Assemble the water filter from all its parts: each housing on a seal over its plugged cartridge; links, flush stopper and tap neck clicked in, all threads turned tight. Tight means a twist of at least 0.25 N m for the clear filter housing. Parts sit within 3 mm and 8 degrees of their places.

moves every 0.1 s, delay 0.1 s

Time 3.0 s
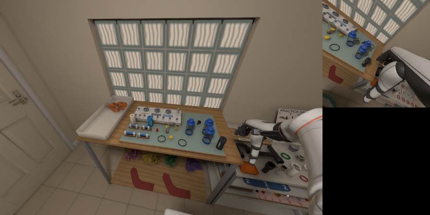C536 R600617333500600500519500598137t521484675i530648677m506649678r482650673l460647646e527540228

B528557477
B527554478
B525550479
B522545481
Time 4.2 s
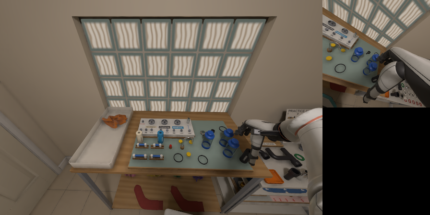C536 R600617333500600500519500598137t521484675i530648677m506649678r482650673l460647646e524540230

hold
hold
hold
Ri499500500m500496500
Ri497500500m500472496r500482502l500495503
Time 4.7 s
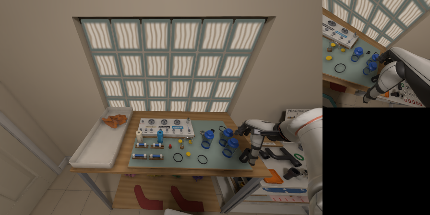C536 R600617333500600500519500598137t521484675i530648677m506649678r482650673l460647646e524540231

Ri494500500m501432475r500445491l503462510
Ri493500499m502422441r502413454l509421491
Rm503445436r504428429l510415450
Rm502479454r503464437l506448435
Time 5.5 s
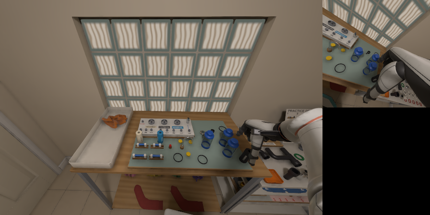C536 R600617333500600500519500598097t521484675i522643678m509562606r485557596l469554588e524540231

R506487507t500509503i500493502m500500498r500500496
R510490512500499500500t500504501i500502499m501500500r500500499
R513500516i500501500m500500501
R515507519500498500500t500499500i500503499m500500501r500500501
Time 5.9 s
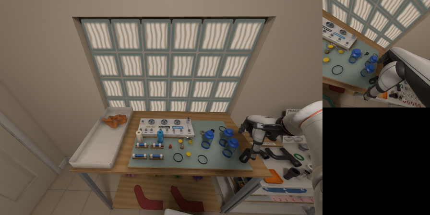C536 R603613337500600500518500598088t522491677i521638679m509562605r486557593l470555584e527539233

R516508519t500512503i500491502m500500498r500501498l500500498
R515508519501499500500t500504500i500499499m500500499r500500501l500500501
R515507519501499500500t500503499i500499499m500500501r500500501l500500501
R515507519501499499500t500498498i500504498
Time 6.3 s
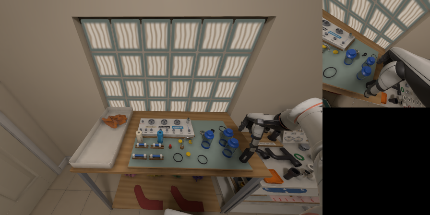C536 R610617346499600499516501599080t522497678i521634680m509562604r486557593l470555584e536537241

R515508519501499499500t500500499i500504498m500500501
R514508519501499500500t500504500i500500498
R513508519501499500500t500505500i500499497
R512509519501499499500
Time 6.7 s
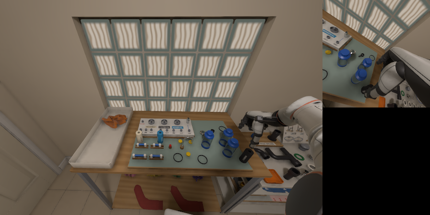C536 R616620353499600499514501599080t522496677i521633681m509562606r486557594l470555585e544536249

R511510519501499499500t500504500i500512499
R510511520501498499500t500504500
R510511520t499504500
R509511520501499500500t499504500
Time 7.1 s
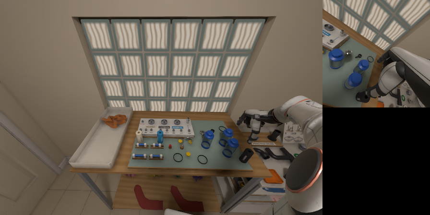C536 R621625364500600499511501599078t522503677i521643678m509562606r486557594l470555585e552537257

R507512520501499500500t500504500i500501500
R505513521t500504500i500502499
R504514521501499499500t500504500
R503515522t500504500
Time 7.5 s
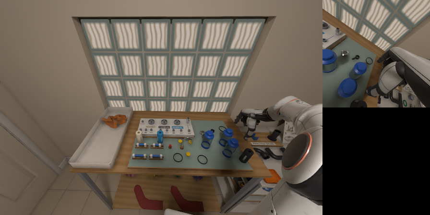C536 R624631373500600499510501599074t521507677i522643678m509562606r486557594l470555585e559539265

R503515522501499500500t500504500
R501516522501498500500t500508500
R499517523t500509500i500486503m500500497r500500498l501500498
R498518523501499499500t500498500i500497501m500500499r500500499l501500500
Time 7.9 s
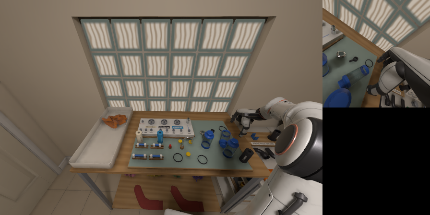C536 R626639383500600499507501600068t522514677i522643678m509562606r486557594l470555585e565543274

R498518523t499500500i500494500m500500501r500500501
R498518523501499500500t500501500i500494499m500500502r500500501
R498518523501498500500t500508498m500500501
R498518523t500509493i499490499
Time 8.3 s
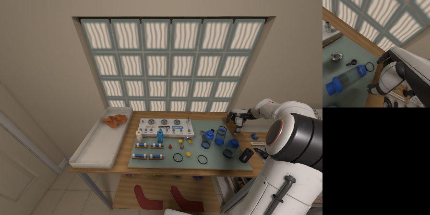C536 R625647394500600499505501600060t521516677i522632679m509562606r486557594l470555585e570547282

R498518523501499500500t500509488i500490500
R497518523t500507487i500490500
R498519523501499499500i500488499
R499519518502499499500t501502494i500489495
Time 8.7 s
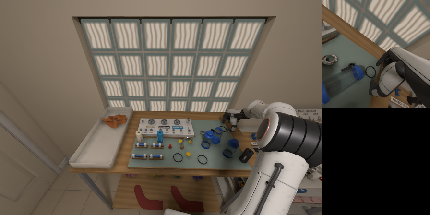C536 R624656405499600499504501600042t522528664i521620678m509562606r486557594l470555585e574554291

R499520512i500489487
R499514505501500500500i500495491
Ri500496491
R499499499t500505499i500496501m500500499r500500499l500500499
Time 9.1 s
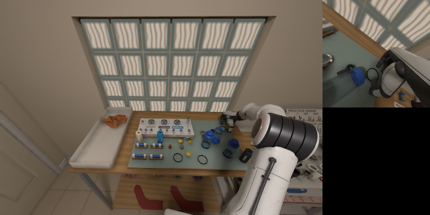C536 R624663410500600499503501600034t523529660i522607667m509562606r486557594l470555585e576559297

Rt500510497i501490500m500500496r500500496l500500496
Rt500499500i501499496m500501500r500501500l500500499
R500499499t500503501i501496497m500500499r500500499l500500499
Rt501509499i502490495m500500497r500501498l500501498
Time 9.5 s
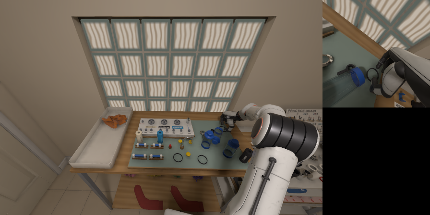C536 R624663410500600500503500600027t523534658i522600664m509562604r486557592l470555583e576559297

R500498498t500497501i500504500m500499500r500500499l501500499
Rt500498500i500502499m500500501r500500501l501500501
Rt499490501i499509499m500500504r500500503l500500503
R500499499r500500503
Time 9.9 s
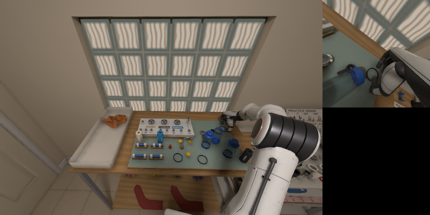C536 R624663409500600500503500600027t523533659i523601663m509562604r486557592l470556583e576558297

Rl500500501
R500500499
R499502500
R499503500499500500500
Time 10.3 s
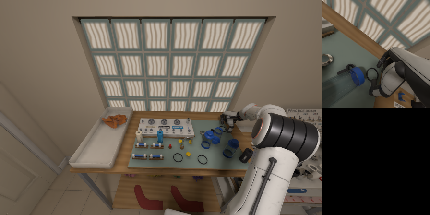C536 R624663409500600500503500600032t522530659i523603661m509562606r486557594l470556584e576558297

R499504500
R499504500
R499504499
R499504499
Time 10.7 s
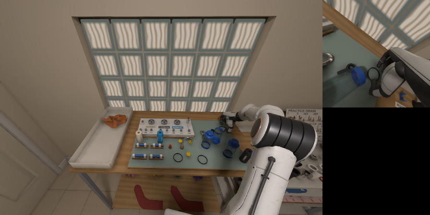C536 R624665410500600499503501600032t522530659i523603661m509562606r486557594l470556584e576559298

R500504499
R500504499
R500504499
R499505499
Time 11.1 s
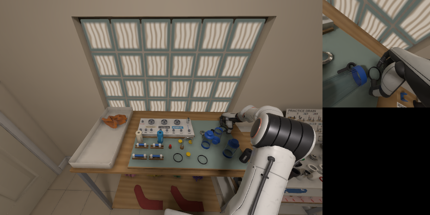C536 R624668410500600499503501600032t522530659i523603661m509562606r486557594l470556584e577560298

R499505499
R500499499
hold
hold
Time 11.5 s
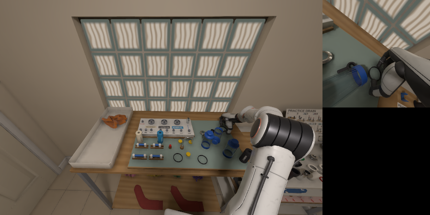C536 R624668410500600499503501600032t522530659i522603661m509562606r486557594l470556584e577560299

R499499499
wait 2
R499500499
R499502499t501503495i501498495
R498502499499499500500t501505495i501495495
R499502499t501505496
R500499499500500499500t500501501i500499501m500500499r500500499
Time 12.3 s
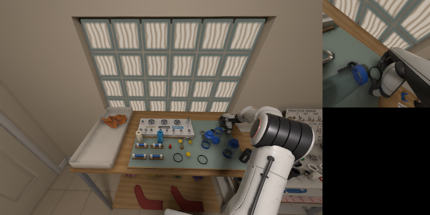C536 R624669410500600499502501600030t523531656i523602657m509562606r486557594l470556584e577561299

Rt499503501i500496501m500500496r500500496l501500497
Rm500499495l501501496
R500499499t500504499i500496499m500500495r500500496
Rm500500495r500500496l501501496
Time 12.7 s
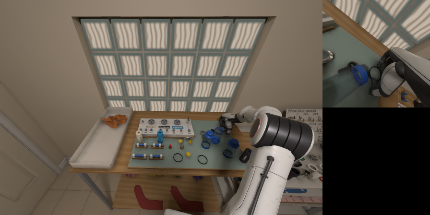C536 R624669410501600499502501600030t523531657i523602658m509562602r486557591l470556582e577560299

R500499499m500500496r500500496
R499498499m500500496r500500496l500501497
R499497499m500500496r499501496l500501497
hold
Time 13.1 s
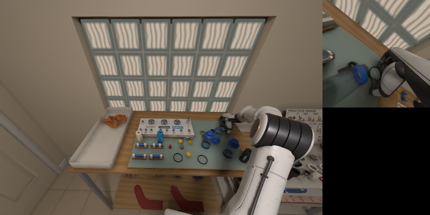C536 R624669410501600498502502600030t523531657i523602658m509561597r486557586l470557578e577560299

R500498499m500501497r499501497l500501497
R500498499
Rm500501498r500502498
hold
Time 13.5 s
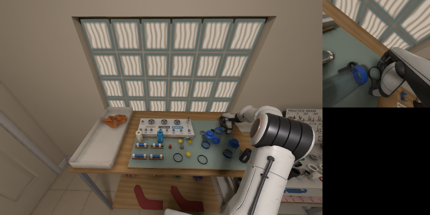C536 R624668410501600498502502600030t523531657i523602658m509563593r486558583l469559574e577560299

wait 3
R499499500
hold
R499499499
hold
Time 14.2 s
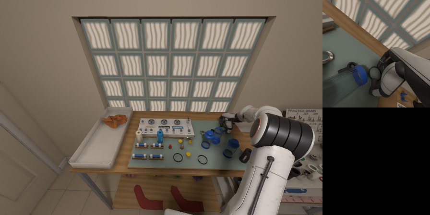C536 R624668410501600498502502600031t523531657i523602658m509563592r486559582l469559574e577560299

hold
R498486500
R494474500
R477470501500502500500
R459476503500505500500
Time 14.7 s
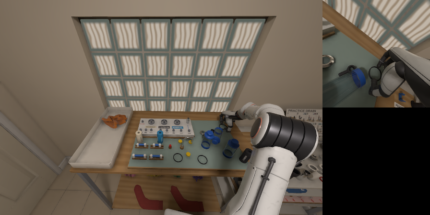C536 R622661410501600499503501600031t523531657i523602658m509563592r486559582l469559574e575558297

R449479504500506500500
R448480504500505500500
R448482503499505500500
R447483503499505500500
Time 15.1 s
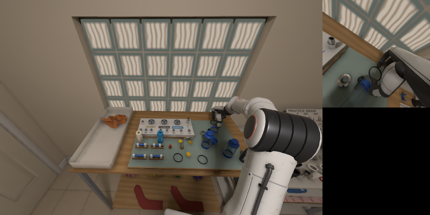C536 R600652412500600499511501599031t523531657i523602658m509563592r486559582l469559574e564550292

R447485504500505500500
R448487504500505501500
R446489504499505501500
R446491504499506500500
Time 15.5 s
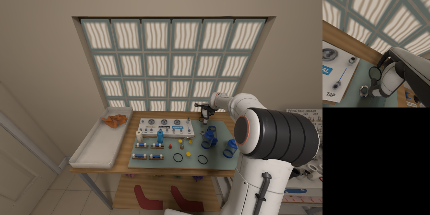C536 R577646414500600499520501598031t523531657i523602658m509563592r486559582l469559574e554546287

R446494504500506500500
R446495504500505501500
R446497504500505501500
R446500504499506500500
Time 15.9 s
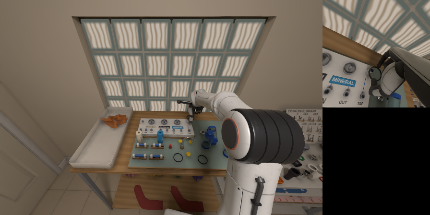C536 R553644416500600499528501596031t523531657i523602658m509563592r486559582l469559574e546545286

R451508503499505500500
R458517502500504501500
R475522500500503501500
R491521499
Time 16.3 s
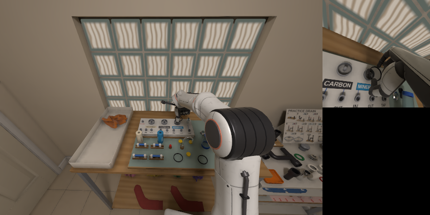C536 R534648418501600498535502594031t523531657i523602658m509563592r486559582l469559574e539547290

R499513498
R501504498
hold
hold
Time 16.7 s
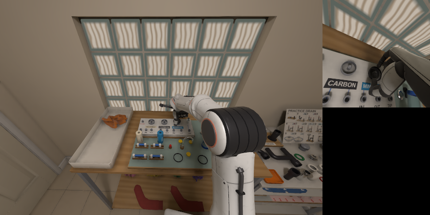C536 R532654418500600498536502593031t523531657i523602658m509563592r486559582l469559574e538548292

hold
hold
R502498499
R503498499
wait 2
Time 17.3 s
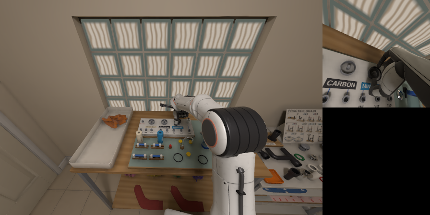C536 R532654418500600498536502593031t523531657i523602658m509563592r486559582l469559574e538548292

hold
R501501500502500501500
R501503501503500503500
R502504501502500503500
R502504501502500503500
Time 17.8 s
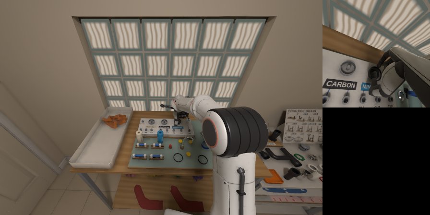C536 R532655418498600500536501593031t523531657i523602658m509563592r486559582l469559574e538548292

R501508500
R500510499
R500512499
R500514498
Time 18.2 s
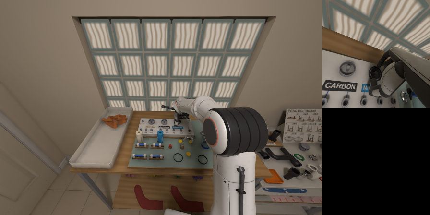C536 R532657419496600502536500593031t523531657i523602658m509563592r486559582l469559574e539549293

R500514498
R501514498
R501514497
hold
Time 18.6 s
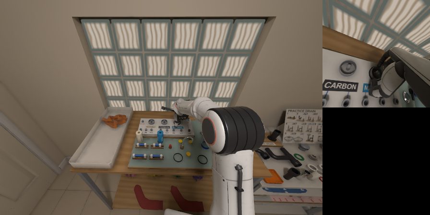C536 R532660420496600503536499593031t522530656i523602657m509563592r486559582l469559574e539549295

hold
R500503498t500504500i500497500
R500497498t500501500i500499500
R500494498t500499501i500500501
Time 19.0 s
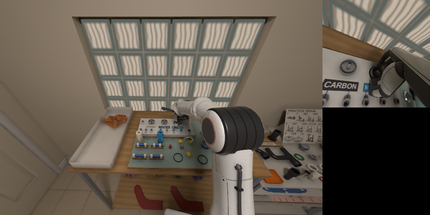C536 R532661420495600502536500593031t522531656i523602657m509563592r486559582l469559574e539549294

R500492498t499498502i499501502
R501493499t499497504i499502504
R501496499t497498505i499504507m500499503r500499502l500499502
Rt498499504m500499508r500500505
